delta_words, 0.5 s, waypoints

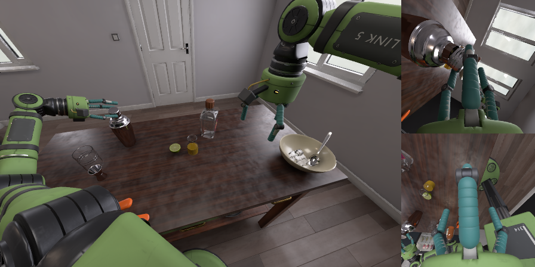R 176 240 296, 0 100 0, 86 0 -51, 102. L -385 319 511, 71 41 58, -18 -68 71, 52. Camera 546, 0 67 74, 100 0 0

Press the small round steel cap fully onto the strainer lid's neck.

R right 0 L left 4 down 3 away 7 tipnear 13 tipright 8 close 9
